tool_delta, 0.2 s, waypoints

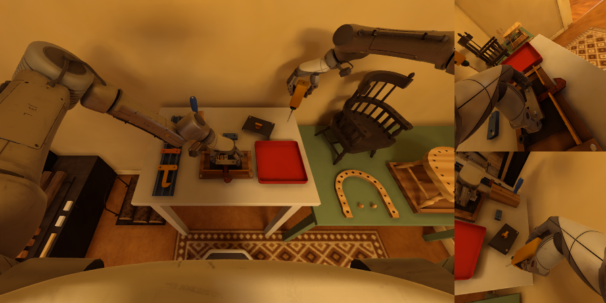R 290 460 609, 2 100 4, -90 0 43, 36, tips 14 23 134, 24 75 135, 7 75 135, -11 75 131. L -7 646 397, 1 100 0, -100 1 1, 84, tips 11 -1 133, 26 -101 136, 7 -101 135, -11 -44 64. Base. Head 0 55. Camera 683, 0 82 57, 100 0 0

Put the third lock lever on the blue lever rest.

R500500499500500500485t504540485i498478493m500487496r500495499 L500499487500500500485t501490501i500505501m500503500r500499498 B500500500
